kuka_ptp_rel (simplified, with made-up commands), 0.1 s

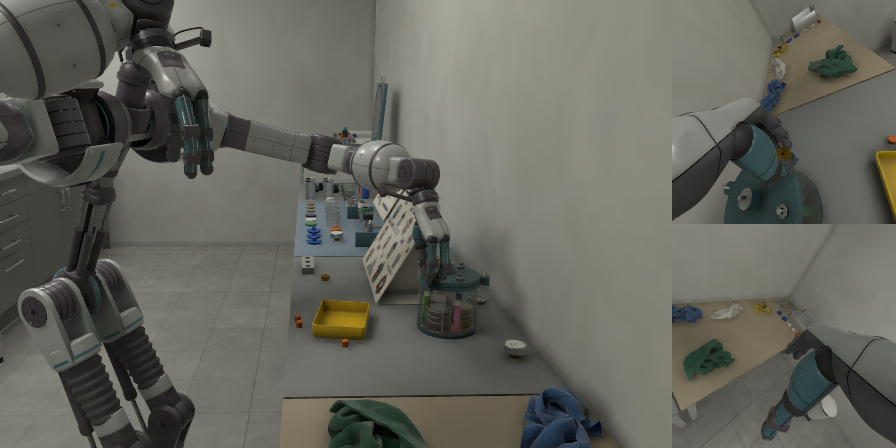R joints 126 81 -72 139 80 -115 90, 461 -387 1297, -1 1 -100, 75 -67 -1, 119, tips 21 -14 152, 30 130 154, 6 130 155. L joints 86 50 -72 95 82 -54 -12, 763 177 967, 0 0 -100, -61 79 0, 19, tips 21 -39 153, 34 -77 154, 9 -79 154. Torso joints 506. Base. Camera 953 -1176 1417, -29 93 -24, 95 30 1

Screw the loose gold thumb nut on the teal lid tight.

R: PTP_REL {A1 -0.03, A2 -0.06, A3 -0.04, A4 -0.13, A5 -0.08, A6 0.03, A7 -0.06}
L: PTP_REL {A1 -2.31, A2 -0.41, A3 2.79, A4 1.96, A5 -7.90, A6 -2.58, A7 10.75}
L: GRIP(19.8)
